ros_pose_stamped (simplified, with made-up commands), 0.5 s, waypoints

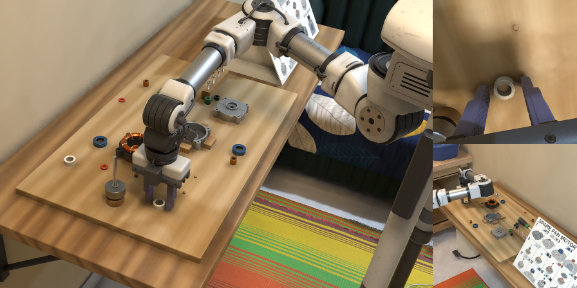R 566 303 37, 0 0 -100, -97 -23 0, 40. Base. Camera -33 1008 898, 44 -66 -60, -79 -61 9
pose: {position: {x: 0.5658, y: 0.3033, z: 0.0373}, orientation: {x: 0.784, y: -0.621, z: 0.000, w: 0.001}}
gripper: {position: 0.0400}
base: {forward: 0.0000, left: 0.0000, turn_left: 0.000}

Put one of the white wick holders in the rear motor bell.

pose: {position: {x: 0.5658, y: 0.3033, z: 0.0371}, orientation: {x: 0.786, y: -0.618, z: 0.001, w: 0.000}}
gripper: {position: 0.0000}
base: {forward: -0.0006, left: -0.0001, turn_left: 0.000}
